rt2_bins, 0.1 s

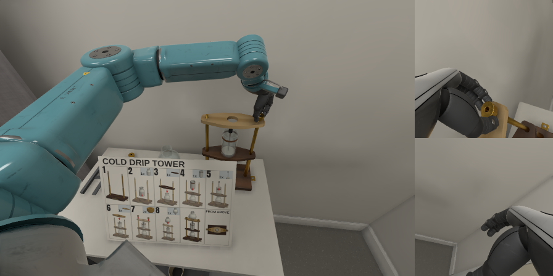R 611 -490 397, 0 0 -100, 100 0 0, 86, tips 15 -4 124, 24 97 126, 6 97 125. L 608 154 342, -1 1 -100, -100 9 1, 21, tips 16 -30 124, 23 -67 125, 6 -65 124. Base. Head 33 42. Camera 137 46 655, 62 40 -67, 54 -84 0

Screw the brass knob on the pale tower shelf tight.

0 128 128 128 128 128 128 26 128 128 128 128 128 128 128 128 128 128 128 128 128 128 91 239 128 128 128 128 128 128 128 128 128 128 128 128 128 128
